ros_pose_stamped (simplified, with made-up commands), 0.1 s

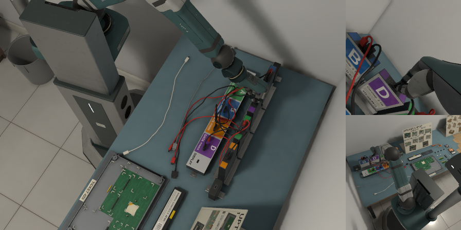R -14 -648 172, -12 -10 -99, 1 -100 10, 0, tips 15 43 123, 16 58 127, 7 45 63. Base. Camera -722 -698 1431, 39 22 -89, 35 -93 -7
pose: {position: {x: -0.0136, y: -0.6479, z: 0.1723}, orientation: {x: 0.997, y: 0.005, z: -0.060, w: 0.050}}
gripper: {position: 0.0000}
thumb: {thumb_x: 0.0149, thumb_y: 0.0431, thumb_z: 0.1232}
index: {index_x: 0.0155, index_y: 0.0583, index_z: 0.1272}
middle: {middle_x: 0.0066, middle_y: 0.0447, middle_z: 0.0627}
base: {forward: 0.0000, left: 0.0000, turn_left: 0.000}

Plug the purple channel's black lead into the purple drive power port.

pose: {position: {x: -0.0116, y: -0.6469, z: 0.1602}, orientation: {x: 0.997, y: 0.006, z: -0.061, w: 0.043}}
gripper: {position: 0.0003}
thumb: {thumb_x: 0.0209, thumb_y: 0.0781, thumb_z: 0.1032}
index: {index_x: 0.0255, index_y: 0.0133, index_z: 0.1012}
middle: {middle_x: 0.0066, middle_y: 0.0447, middle_z: 0.0626}
